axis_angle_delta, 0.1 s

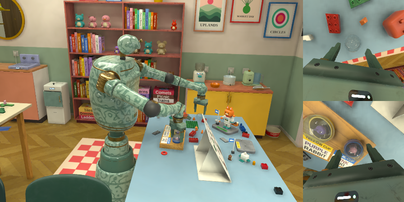R 457 -39 837, 0 0 -100, 81 -59 0, 77. L 555 500 835, 0 2 -100, -93 36 1, 76. Base. Camera 684 -1468 1590, -26 91 -33, 96 28 2

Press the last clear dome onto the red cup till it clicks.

right position: 0.0 0.0 0.0; rotation: 0.14 0.88 -0.46 0.1
left position: 0.2 -0.2 -1.9; rotation: 0.96 -0.29 0.00 1.6
base: 0.0 0.0 0.0
